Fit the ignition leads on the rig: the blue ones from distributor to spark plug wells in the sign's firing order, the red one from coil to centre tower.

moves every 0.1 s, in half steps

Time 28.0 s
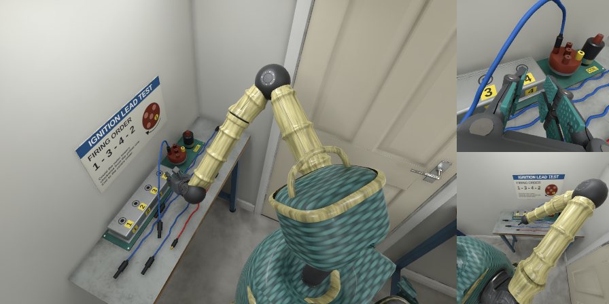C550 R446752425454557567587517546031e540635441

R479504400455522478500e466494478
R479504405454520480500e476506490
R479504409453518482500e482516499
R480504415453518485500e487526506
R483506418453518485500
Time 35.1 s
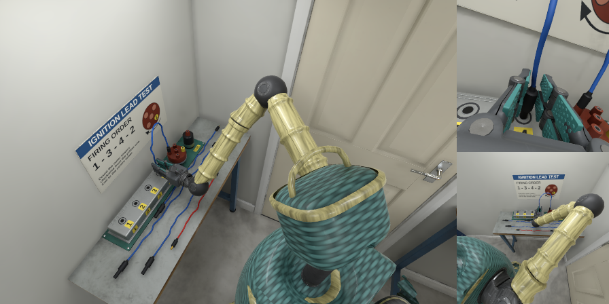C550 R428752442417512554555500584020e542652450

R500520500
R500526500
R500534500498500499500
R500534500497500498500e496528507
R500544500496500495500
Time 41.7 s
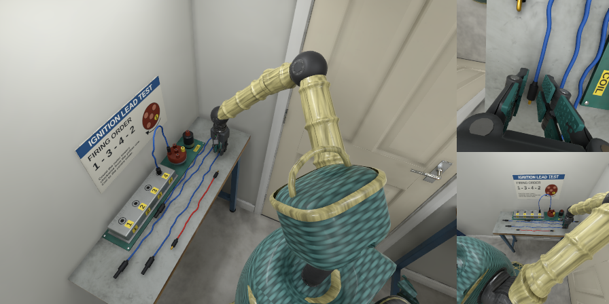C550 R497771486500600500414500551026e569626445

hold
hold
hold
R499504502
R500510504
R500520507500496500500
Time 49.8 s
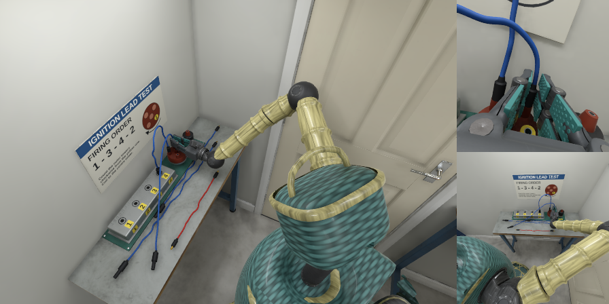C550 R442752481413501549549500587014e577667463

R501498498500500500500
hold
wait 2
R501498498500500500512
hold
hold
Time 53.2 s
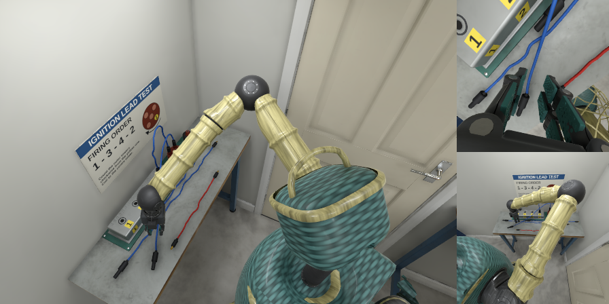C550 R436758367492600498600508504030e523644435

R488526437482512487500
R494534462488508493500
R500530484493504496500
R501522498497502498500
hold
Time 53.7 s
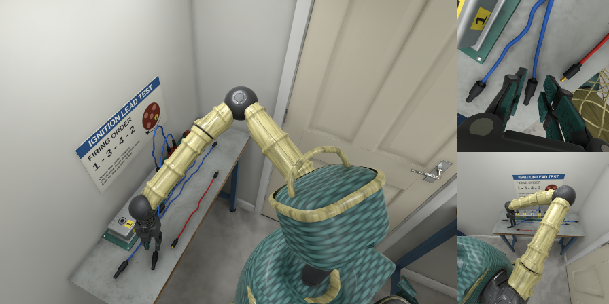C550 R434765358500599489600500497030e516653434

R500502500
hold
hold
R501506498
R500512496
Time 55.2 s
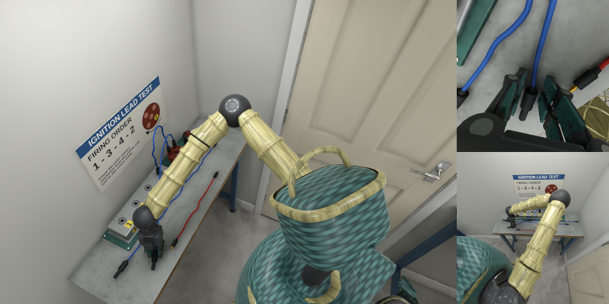C550 R435778355500599489600500499030e511660433

R501504498500500500490
R501504498500500500490
R498504499500500500472
R498504499
hold
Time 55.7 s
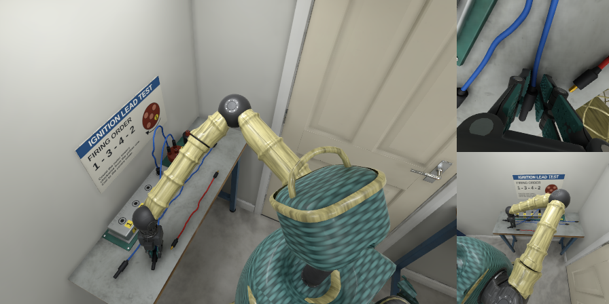C550 R435778355500599489600500499020e511660433

hold
hold
hold
R500488500
R499470502501498503500
R499448506509490508500
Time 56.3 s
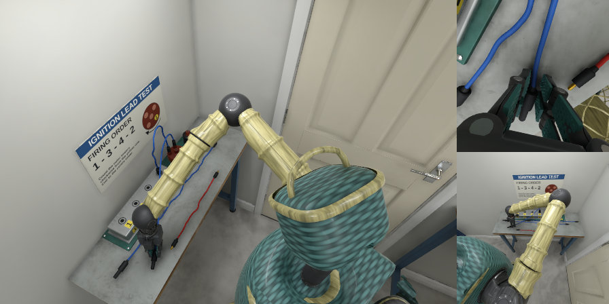C550 R435775355499599489600501500019e512658433

R498434511520484514500
R496434519529478517500
R492444530536474521500
R489454542539472520500
R490460550539472520500
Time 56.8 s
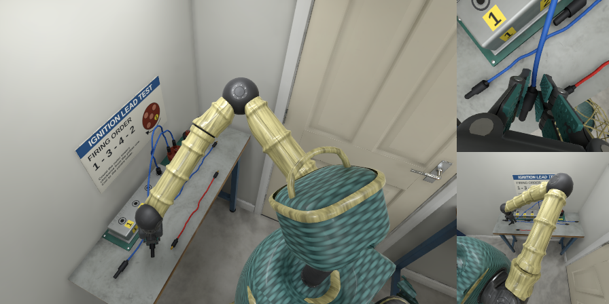C550 R433759363482597515596514524019e515636424

R490464557541474521500
R488468565541474521500
R488472569538472522500
R488472569538470522500
R488472569537470524500
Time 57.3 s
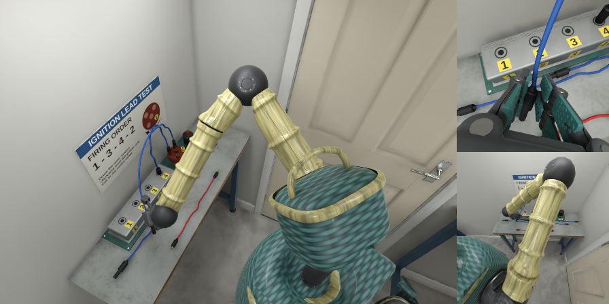C550 R430750380455580540582518555019e519622417

R484472567534468525500
R482476563532466525500
R478480561531468527500
R472488556531468527500
R466494547532468525500
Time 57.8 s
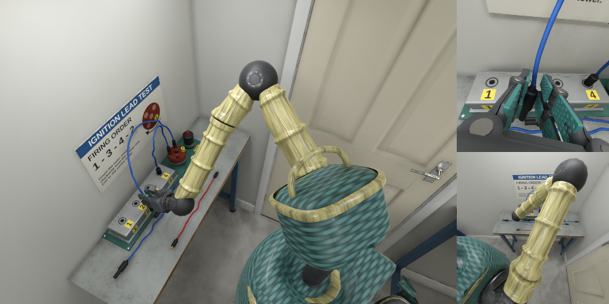C550 R424744397426552542556514582019e527623425

R464500537529472522500e506548541
R463506527526476520500
R463510520520482517500
R463512516516486512500
R471510511510492506500
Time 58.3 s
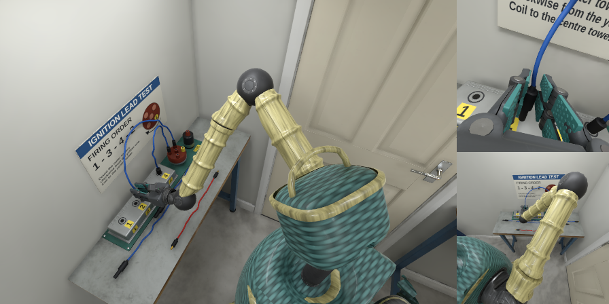C550 R414745405411530534536501593019e525634432

R483508506505496503500
hold
R497500501
hold
hold
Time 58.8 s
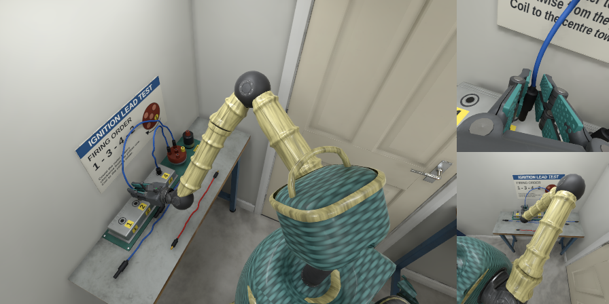C550 R411746406410528533534500594019e524636432

R499502495503500506500
R497504489505500512500
R496506486505498512500
R495506485506498513500
R496506486505500512500
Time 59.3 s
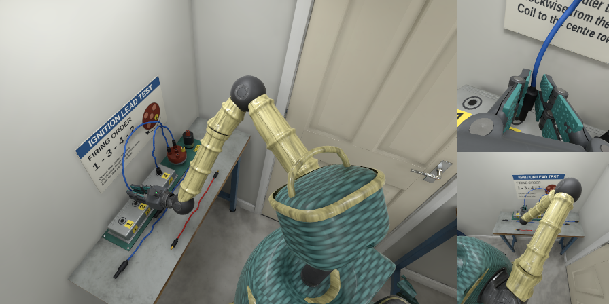C550 R410747404408520533534499594019e520642433

R495504488503500511500
R496504491504500509500
R499506495503500506500
R499508497
R500512500
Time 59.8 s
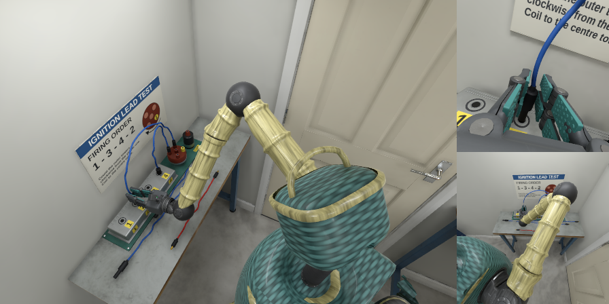C550 R410749401407511534534499594019e517648433

R500514500
R500516500
R500518500
R500520500
R500526500e496524507
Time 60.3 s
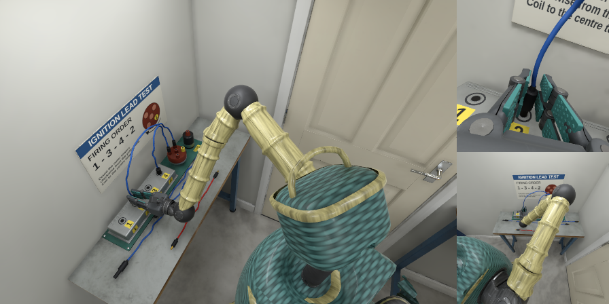C550 R410753401406511534534499594019e515651433

R498532499
R500534500498500496500
R498544499497500494500
R497546501496500491500
R500538500
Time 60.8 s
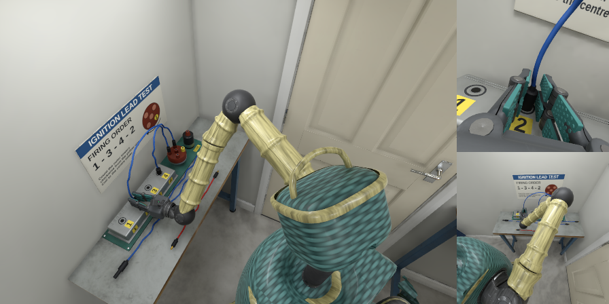C550 R410757401407510534534499594019e514656434

R500538500496498491500
R498536499
R498520499496500491500
R498504499497500494500
R498498499
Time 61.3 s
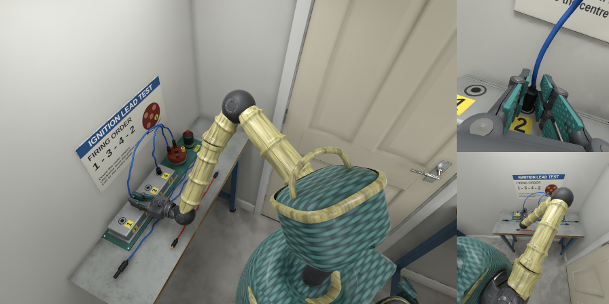C550 R410757401406509534534499594019e514656434

R498494499498500496500
R500492500
hold
hold
R501498498500500500500
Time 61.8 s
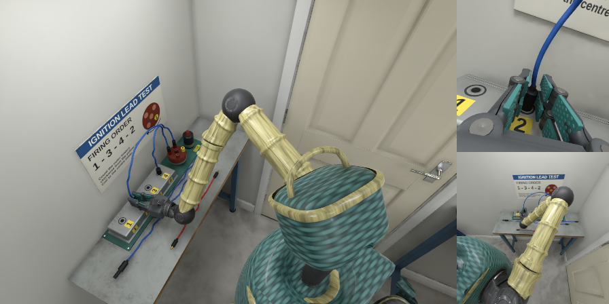C550 R410757401407511534534499594019e514655434

hold
hold
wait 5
R500500500500500500511
hold
R501500498
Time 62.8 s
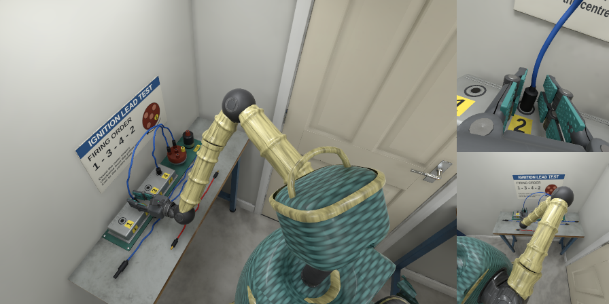C550 R409757401407511534534499594030e514655434

hold
hold
R500500500
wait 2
R512496495
R529492489499500497500
R556492487502496492500
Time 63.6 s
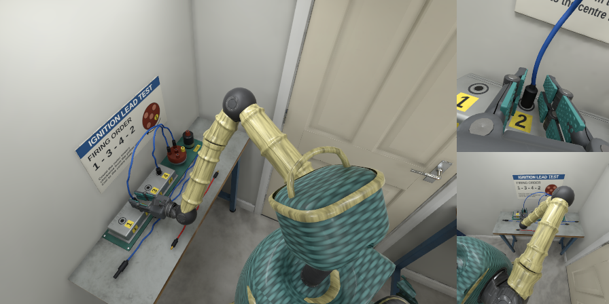C550 R413756400407512534534499594030e515653434

R580494489506492485500
R588498500512486472500
R585500517519478460496
R576502533519474455500e564388477
R568502542519472455500
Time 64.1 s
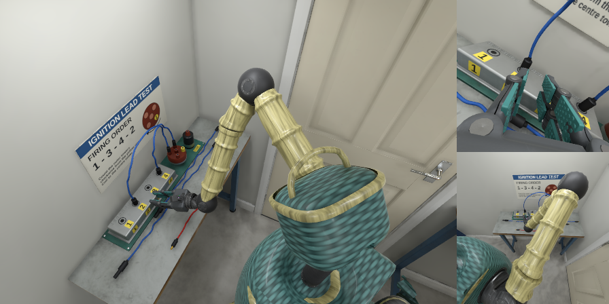C550 R435756402409534522515480597027e528631431

R566504550517470454500
R567504553517470454500
R568504554517470454500
R568504554517468454500
R569502556516468453500
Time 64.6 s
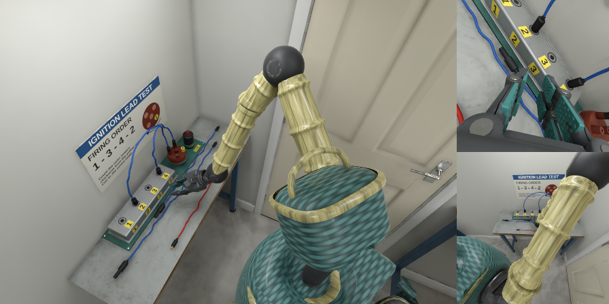C550 R453757416426567506476465591027e545609423

R571502557515468455500
R571504557516466456500
R569504556516466456500
R567504555514466455500
R567504553514466455500
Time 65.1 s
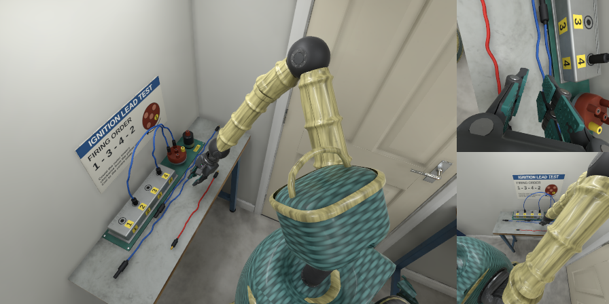C550 R473758431458591498436472572027e561604426

R565504552513466457500e515502506
R561508550511468458500
R553520545508470463500
R544534540506472469500
R527546525504480477500
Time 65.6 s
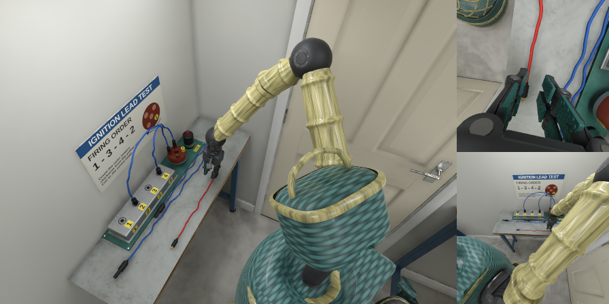C550 R488763444492600499412493547027e562608429

R509548508502488485500
R500538500502494492500
R498524499502498497500
hold
R500502500
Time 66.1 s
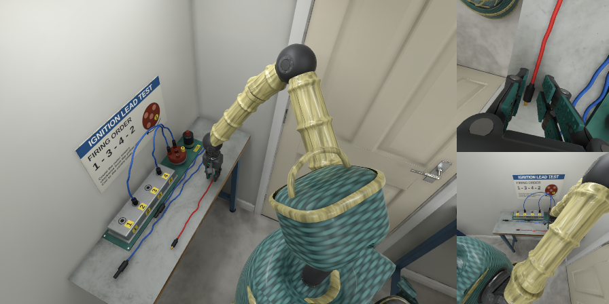C550 R489771445499600500409499542027e553612431

hold
hold
R501504503
R505510507
R506518510500498500500
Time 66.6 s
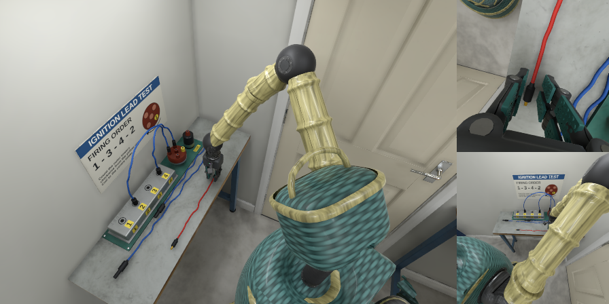C550 R490772446499600500409499542027e553613431

R505524512
R502526508
R501524503501500498500
R499516497
R499510497
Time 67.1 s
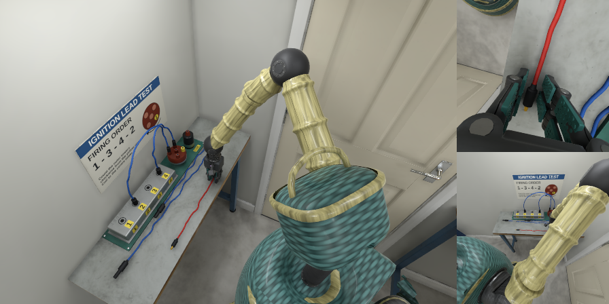C550 R490778447500600500409500541026e550617433

R501506498500500500474
R501506498
hold
hold
hold
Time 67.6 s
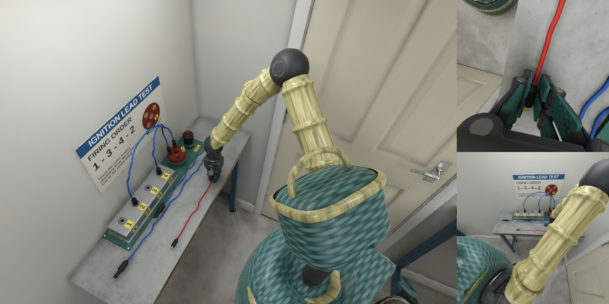C550 R490779447500600500409500541014e550617433

hold
R501488498
R500470500499502502500
R495448501501512514500
R492436502502522524500
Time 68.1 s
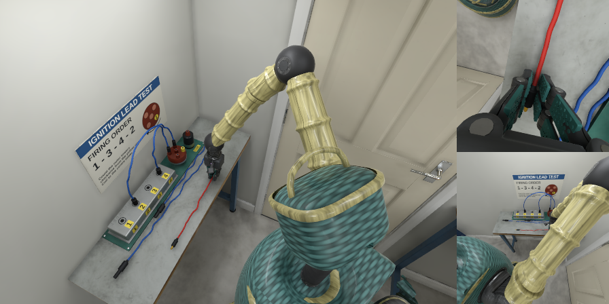C550 R490773447495600501411496545014e555613432

R485438505501530533500
R479450509497536540500
R474456513495538544500
R469458517495536544500
R464462518493536544500
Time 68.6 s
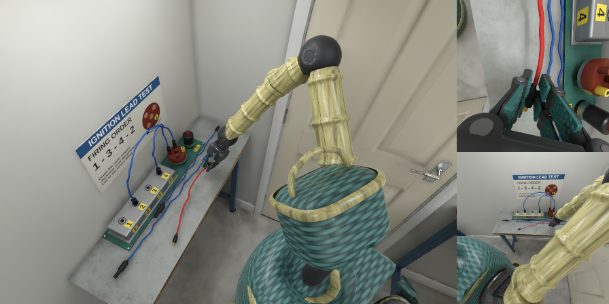C550 R484758450461592506437468571014e569604428

R458466520492534546500
R457470521492534546500
R456472523490534545500
R455472522490532545500
R455472522489530547500
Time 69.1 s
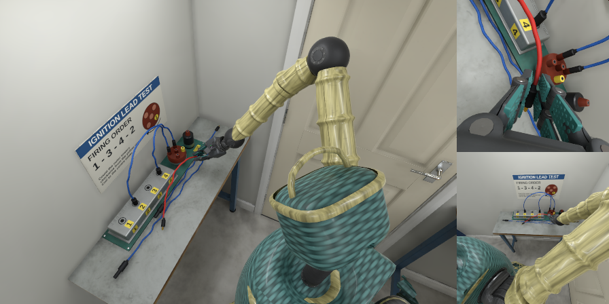C550 R472749457430569517480457588014e577609434

R455474525488530549500
R455478525488530549500
R454482524488530549500
R454484524488528549500
R455490525487526550500
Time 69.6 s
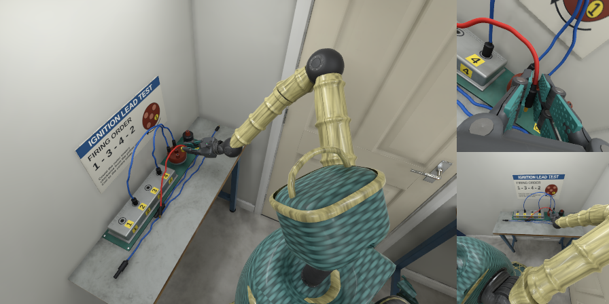C550 R460743464413536534523469592014e581626447

R456496523485524549500
R462502522487520543500
R464504518490516538500
R466506515493510533500
R468510516494508526500e486572524
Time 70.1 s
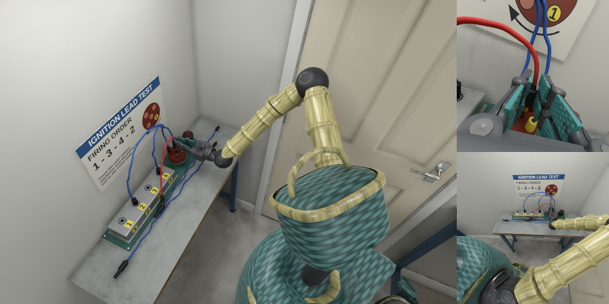C550 R450743470412506547547493588014e579650458

R474510513494504518500
R482508508497502510500
hold
hold
hold
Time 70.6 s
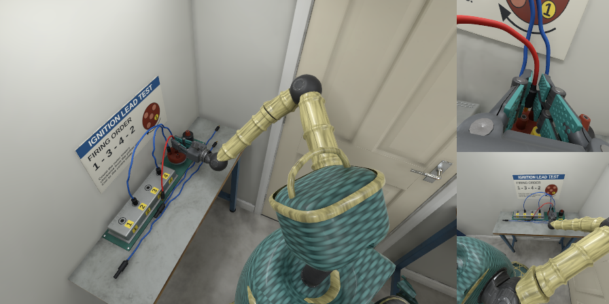C550 R446744472413500549549500587014e577657460

hold
R497504501
R496508502
R497510501
R499508502498500499500
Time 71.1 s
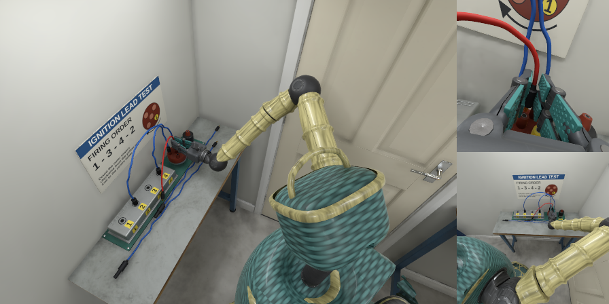C550 R445746472413500549549500587014e576658460

R499508502
R497510501
R498512499
R500514500
R501516498
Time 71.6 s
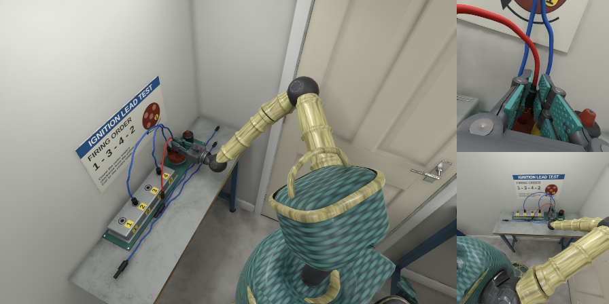C550 R445749473413500549549500587014e575660461

R500520500
R498526499499500497500
R498530499499500495500
R500534500497500494500
R499536502
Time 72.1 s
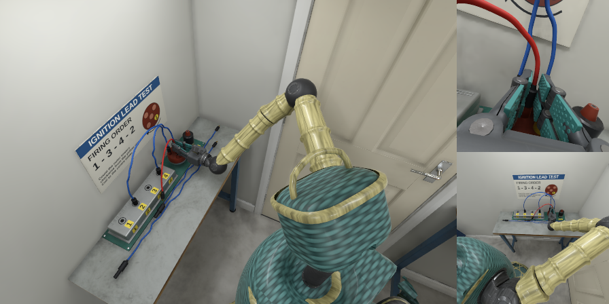C550 R445752473413500549549499587014e573662461

R499538502495500493500
R499536502
R499522502496500495500
R499506502498500496500
R499498502
